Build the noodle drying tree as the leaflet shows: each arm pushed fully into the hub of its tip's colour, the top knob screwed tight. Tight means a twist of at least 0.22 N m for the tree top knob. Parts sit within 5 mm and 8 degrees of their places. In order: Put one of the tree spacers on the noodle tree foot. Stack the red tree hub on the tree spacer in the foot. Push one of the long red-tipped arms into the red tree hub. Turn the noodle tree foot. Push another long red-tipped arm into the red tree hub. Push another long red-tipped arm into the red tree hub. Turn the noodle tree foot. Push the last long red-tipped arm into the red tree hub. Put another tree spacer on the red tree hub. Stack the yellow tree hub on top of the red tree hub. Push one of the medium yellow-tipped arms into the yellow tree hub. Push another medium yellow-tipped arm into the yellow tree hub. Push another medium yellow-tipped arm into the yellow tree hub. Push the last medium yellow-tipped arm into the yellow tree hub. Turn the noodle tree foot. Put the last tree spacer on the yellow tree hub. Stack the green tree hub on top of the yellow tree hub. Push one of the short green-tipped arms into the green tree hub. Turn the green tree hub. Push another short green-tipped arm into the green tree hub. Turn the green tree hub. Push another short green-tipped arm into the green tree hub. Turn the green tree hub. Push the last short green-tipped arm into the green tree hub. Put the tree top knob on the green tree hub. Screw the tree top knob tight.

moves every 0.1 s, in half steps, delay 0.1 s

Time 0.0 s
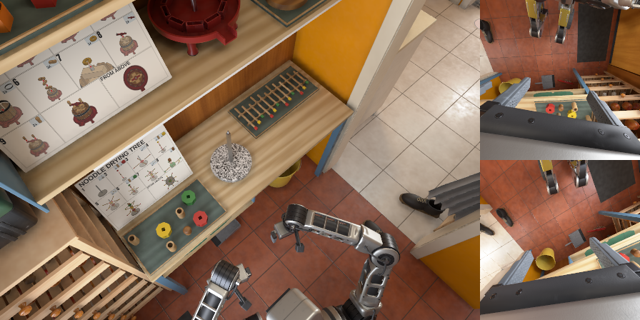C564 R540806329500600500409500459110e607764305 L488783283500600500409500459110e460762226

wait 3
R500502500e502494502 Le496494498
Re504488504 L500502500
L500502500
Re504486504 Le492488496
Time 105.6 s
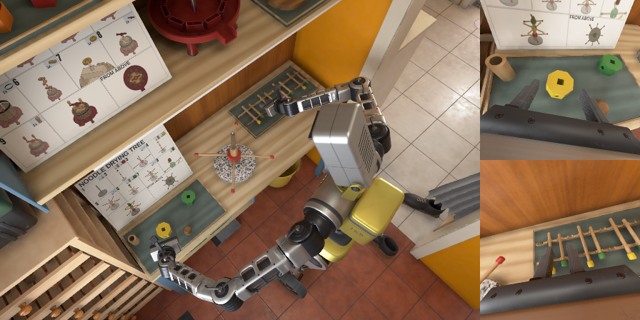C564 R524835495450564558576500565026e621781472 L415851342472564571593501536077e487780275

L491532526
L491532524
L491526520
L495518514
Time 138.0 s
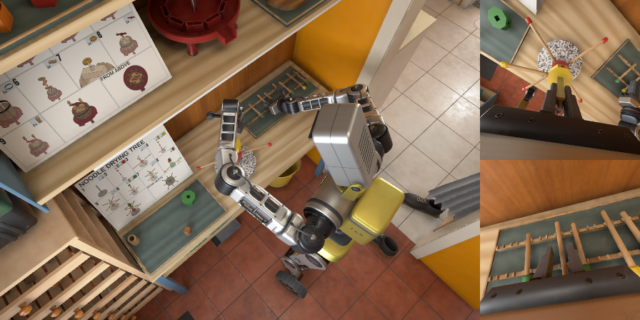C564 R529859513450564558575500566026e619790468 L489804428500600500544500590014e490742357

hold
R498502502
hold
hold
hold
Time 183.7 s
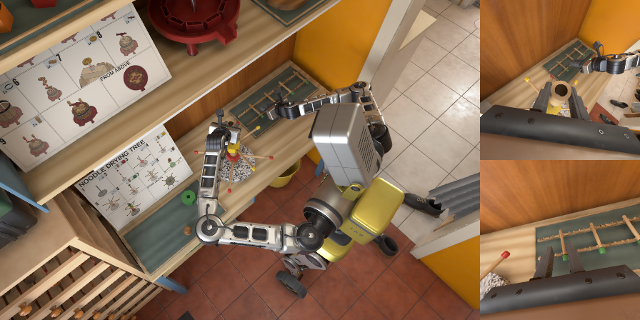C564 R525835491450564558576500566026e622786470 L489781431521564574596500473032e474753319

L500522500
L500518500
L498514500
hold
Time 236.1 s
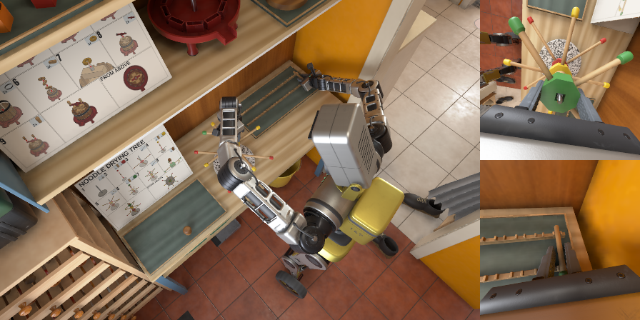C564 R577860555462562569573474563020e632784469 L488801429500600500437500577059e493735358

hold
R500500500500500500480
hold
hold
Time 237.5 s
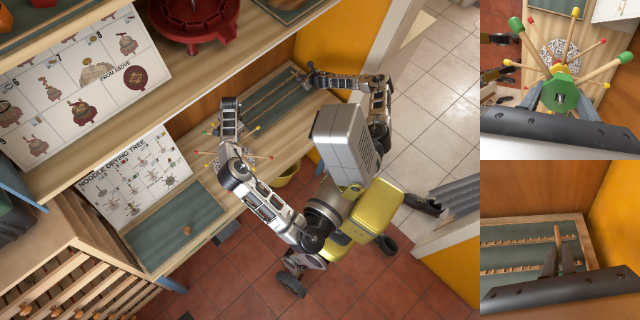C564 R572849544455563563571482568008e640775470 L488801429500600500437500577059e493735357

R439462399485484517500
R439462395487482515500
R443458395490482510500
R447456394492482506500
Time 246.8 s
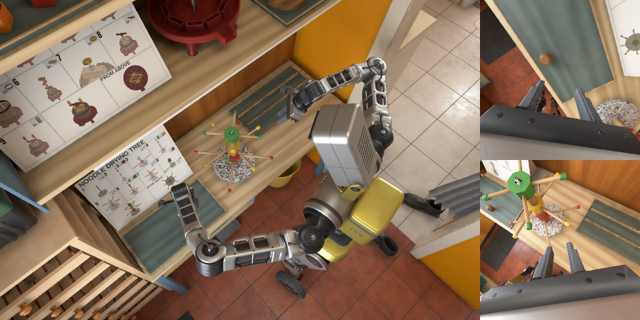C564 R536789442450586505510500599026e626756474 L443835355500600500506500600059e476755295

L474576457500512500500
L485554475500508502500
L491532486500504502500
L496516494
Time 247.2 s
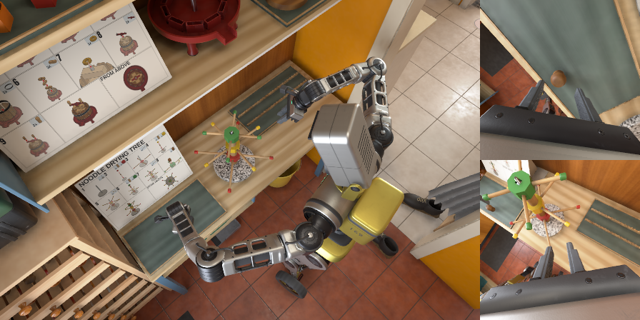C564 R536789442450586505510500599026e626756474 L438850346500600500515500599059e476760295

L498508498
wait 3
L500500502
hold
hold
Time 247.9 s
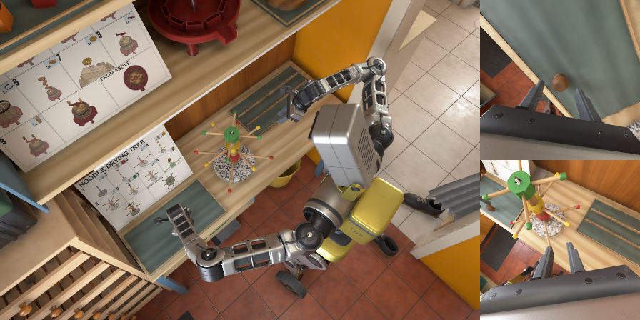C564 R536789442450586505510500599026e625756474 L438851346500600500515500599059e476761295

L502514500
L502528500
L502542500
L500546502
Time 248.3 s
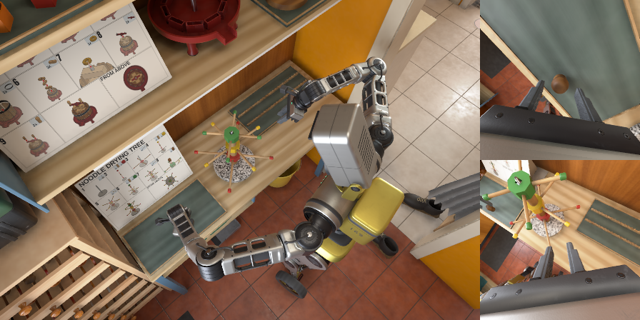C564 R536789442450586505510500599026e625756474 L438855346500600500515500599059e475764297

L502538500
L500524500
L500512500
hold
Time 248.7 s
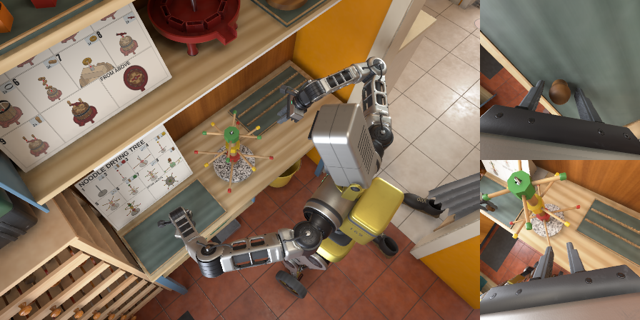C564 R536789442450586505510500599026e625756474 L438862346500600500515500599059e475766299

hold
L500498500500500500460
L500498500500500500460
L500500500500500500460
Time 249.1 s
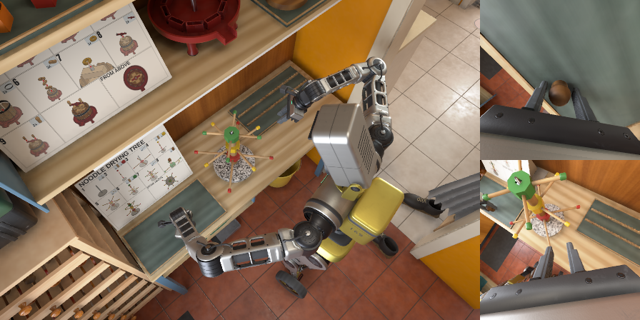C564 R536789442450586505510500599026e625756474 L438863346500600500515500599036e475767299

L500500500500500500490
L500500500500500500490
L500500500500500500490
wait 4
L500488500
L500474500
L504452506500498500500
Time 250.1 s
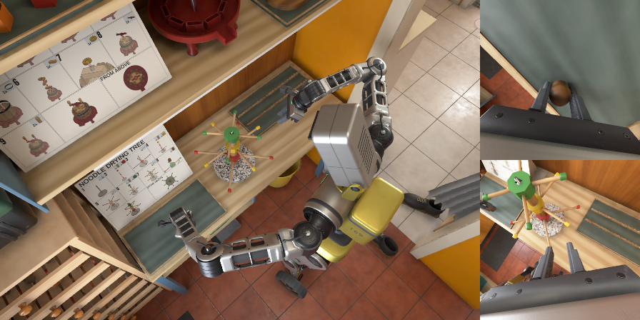C564 R536789442450586505510500599026e625756474 L438862346500600500515500599035e475766299

L511434516500496500500
L520416533500490500500e502458492
L530408547500484498500e500452504
L539406560500480498500
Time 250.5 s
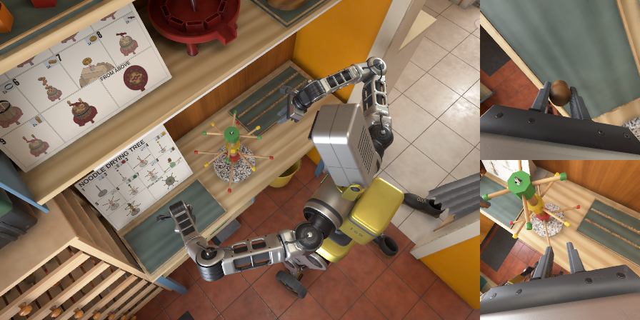C564 R536789442450586505510500599026e625756474 L441848350499600500511500599035e475759296

L543408568498476498500
L545410574500474500500
L550414578500474500500
L552418582500472498500
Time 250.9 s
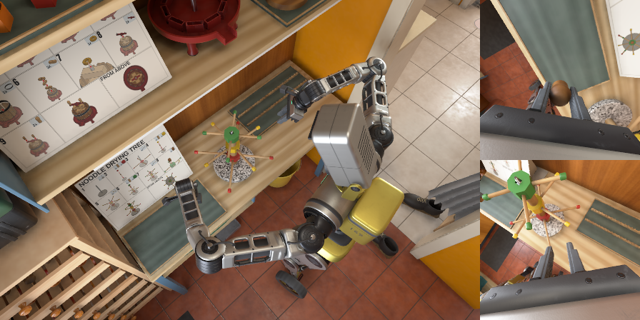C564 R536789442450586505510500599026e625756474 L449828364500600500493500600035e475750301

L554422586500472498500
L554426588500470500500e509454570
L556428589500470500500
L558432589500470500500
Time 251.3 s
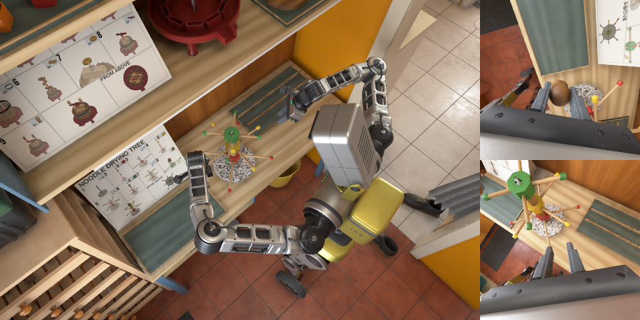C564 R536789442450586505510500599026e625756474 L461810383500600500472500596035e476741314

L558436591500468500500
L558440593500468500500
L560444595500468498500
L563452599502466500500
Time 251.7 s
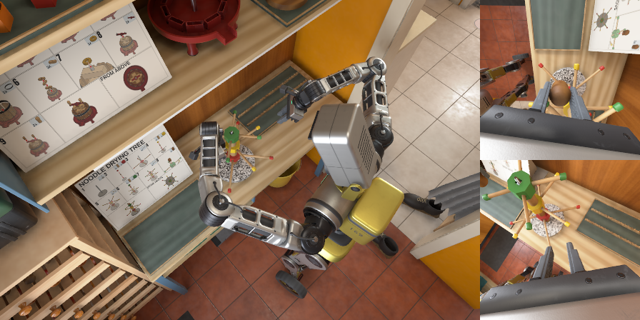C564 R536789442450586505510500599026e625756474 L474796403500600499450500587035e481733332

L563462599502466500500
L556476589500468500500
L546488576500472500500
L526498547502478500500
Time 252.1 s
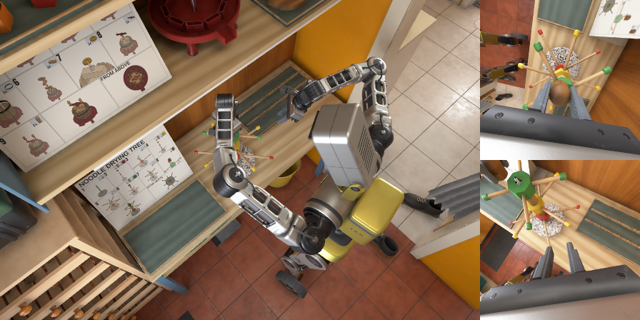C564 R537789442450586505510500599026e625756474 L488787426500600499428501569035e494732357

L507502518502486500500
L494504498
L490506490
L492504490
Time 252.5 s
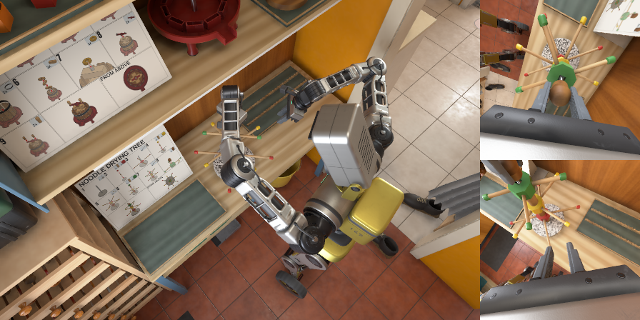C564 R536789442450586505510500599026e625756474 L490787430500600500422500563035e496732358

L496502494
hold
hold
hold
hold
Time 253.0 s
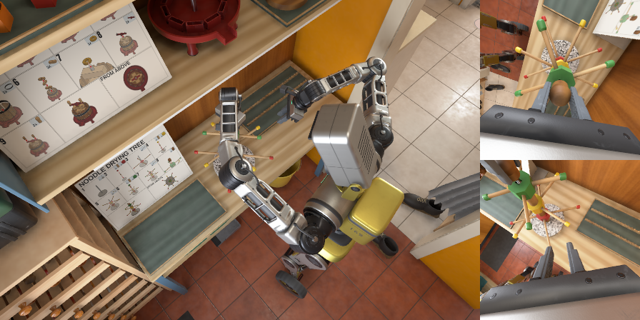C564 R536789442450586505510500599026e626756474 L488788429500600500422500563035e494732357

hold
L498504498
L498508498
L498512500498498500500
L498514500
L500514500500500502500
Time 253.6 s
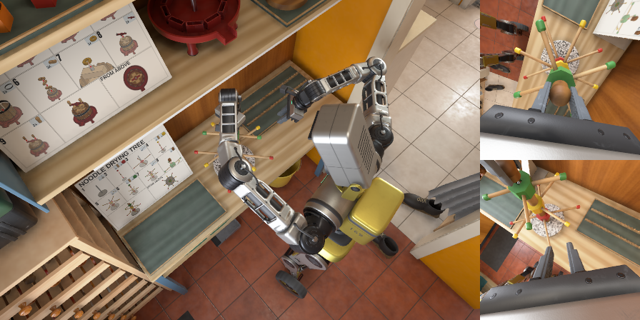C564 R536789442450586505510500599026e626756474 L488789429500600500422500562035e494733357

L500512500
hold
hold
hold
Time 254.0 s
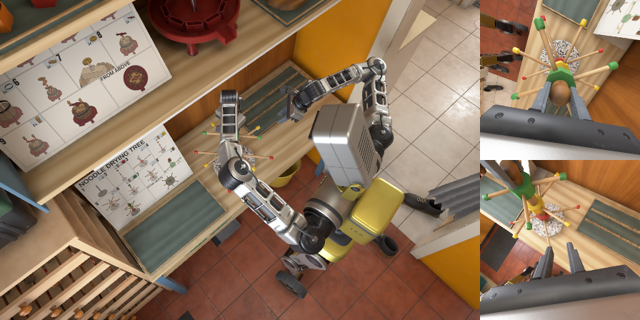C564 R537789442450586505510500599026e626756474 L488791429499600500422500562035e494733357

L498504498500548500500
L498504498500596500500
L498504498500616500500
L498504500500618500500
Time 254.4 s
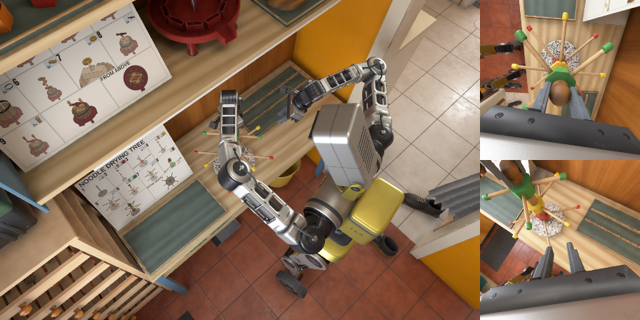C564 R537789442450586505510500599026e626756474 L488791429499600500457500590035e493735357

L498504500500616500500e496508500
L498504500500616500500
L498504500498618500500
L498504500498618500500
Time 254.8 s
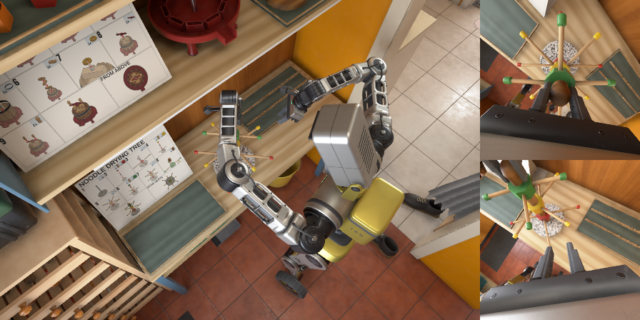C564 R537789442450586505510500599026e626756474 L488791429500600500552500585035e492737357

L498504500500616500500
L498504500500616500500
L498504500500618500500
L498504500500618500500
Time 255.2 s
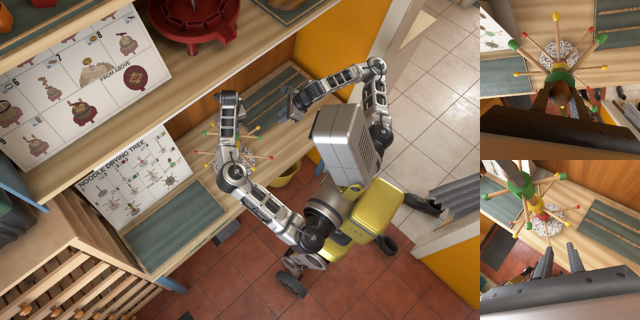C564 R537789442450586505510500599026e626756474 L488791429500600500597500526035e491739357

L498504500498616500500
L498504500498616500500
L500504500500618500500
L500504500500618500500
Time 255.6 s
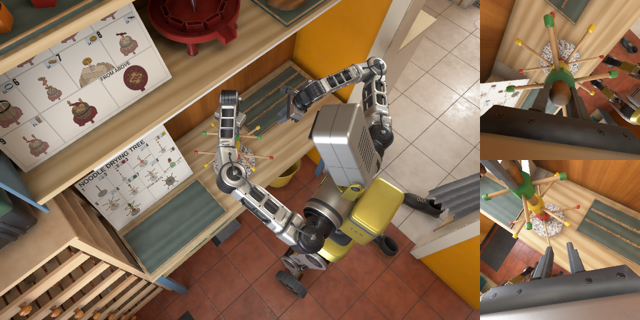C564 R537789442450586505510500599026e626756474 L488791429500600500575500434035e490742357

L500504500500616500500
L500504500500616500500
L500504500500618500500e498504500
L500504500500618500500
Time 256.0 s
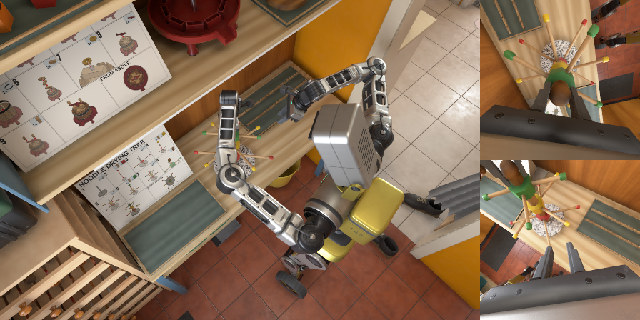C564 R536789442450586505510500599026e626756474 L488791429499600500498500400035e490744357

L500504500500618500500
L500504500498618500500
L500504498498616500500
L500504498500608500500
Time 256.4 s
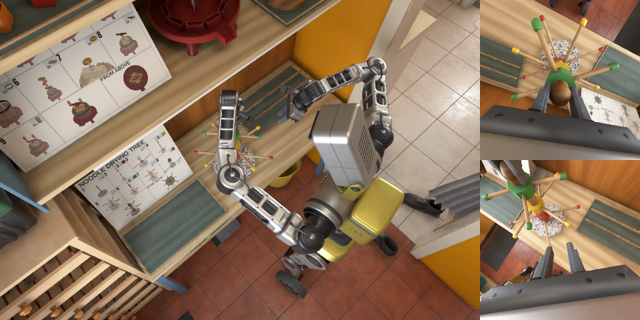C564 R537789442450586505510500599026e626756474 L488792429499600500429500430035e490745357

L500504498498570500500
L500504498498526500511
hold
hold
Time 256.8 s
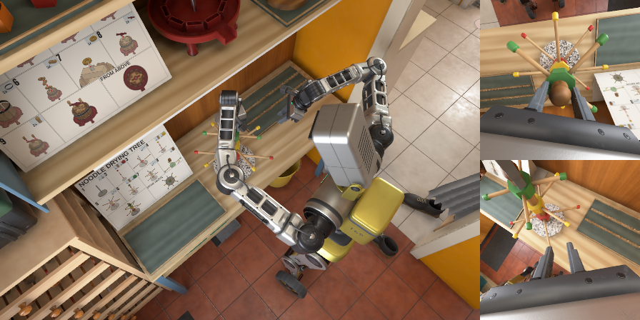C564 R536789442450586505510500599026e626756474 L488792429500600500407499464046e489746357

hold
L500500500500492500500
L500500500500454500500
L500500500500412500500
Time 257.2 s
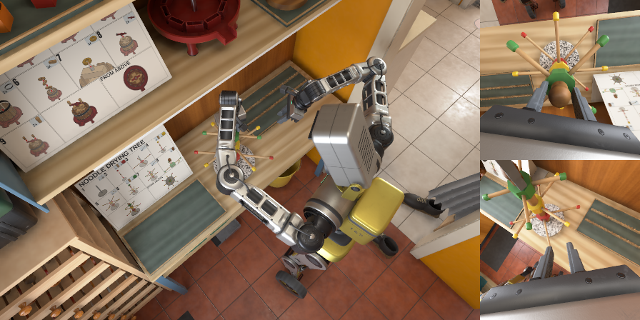C564 R536789442450586505510500599026e626756474 L488792429499600499409499458046e489746357

L500500502500392500500
L500500502500388500500e504488500
L500500500500388500500
L500498500500388500500
